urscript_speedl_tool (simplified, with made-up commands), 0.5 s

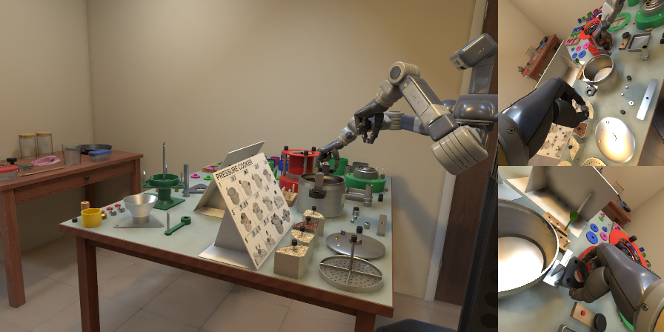R 379 331 1562, -2 100 -1, -95 -2 32, 38, tips 14 10 124, 15 80 125, 7 45 63, -10 43 56, -22 41 51. L 408 136 1142, 0 100 0, 51 0 -86, 2, tips 16 -35 124, 17 -59 126, 7 -45 63, -10 -43 56, -22 -42 51. Base. Camera 493, 1 21 98, 100 -4 0

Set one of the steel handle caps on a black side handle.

right: speedl(in_tool([0.013, -0.001, 0.045, -0.01, 0.03, 0.02]), a=5)
right: rq_move(195)
right: set_thumb([0.000, 0.000, 0.000])
right: set_index([0.000, 0.000, 0.000])
right: set_middle([0.000, 0.000, 0.000])
right: set_ring([0.000, 0.000, 0.000])
right: set_little([0.000, 0.000, 0.000])
left: speedl(in_tool([0.000, 0.000, 0.000, 0.00, 0.00, 0.00]), a=5)
left: rq_move(255)
left: set_thumb([0.000, 0.000, 0.000])
left: set_index([0.000, 0.000, 0.000])
left: set_middle([0.000, 0.000, 0.000])
left: set_ring([0.000, 0.000, 0.000])
left: set_little([0.000, 0.000, 0.000])
set_base([0.000, 0.000, 0.000])
